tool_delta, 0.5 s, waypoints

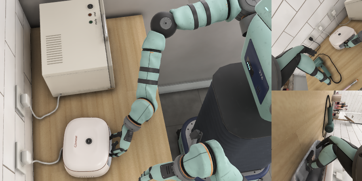R -89 1197 373, -75 67 -2, 2 0 -100, 33, tips 13 8 104, 12 70 105, 5 36 62. L 67 940 207, 0 100 0, 99 0 16, 81, tips 13 10 103, 18 -89 104, 3 -90 105. Camera 2082, 0 89 45, 100 0 0

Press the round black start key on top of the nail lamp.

R477477437508500500499t500500500i500500500m500500500 L500500500500500500500
